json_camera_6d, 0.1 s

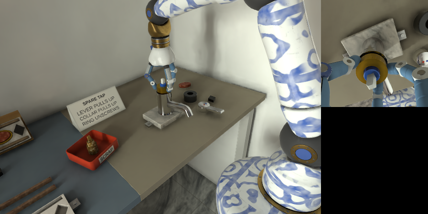R 14 -76 763, 9 84 54, 98 3 -20, 41, tips 0 -33 146, 16 20 144, -19 19 145. Base. Camera 473, -9 -84 -53
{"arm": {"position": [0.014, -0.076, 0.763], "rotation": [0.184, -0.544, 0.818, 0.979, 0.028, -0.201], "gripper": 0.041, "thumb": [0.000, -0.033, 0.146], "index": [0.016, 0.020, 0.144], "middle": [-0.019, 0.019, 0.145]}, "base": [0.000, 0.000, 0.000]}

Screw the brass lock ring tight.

{"arm": {"position": [0.014, -0.076, 0.764], "rotation": [0.205, -0.545, 0.813, 0.975, 0.040, -0.219], "gripper": 0.025, "thumb": [0.001, -0.017, 0.141], "index": [0.004, 0.013, 0.139], "middle": [-0.006, -0.002, 0.136]}, "base": [0.000, 0.000, 0.000]}
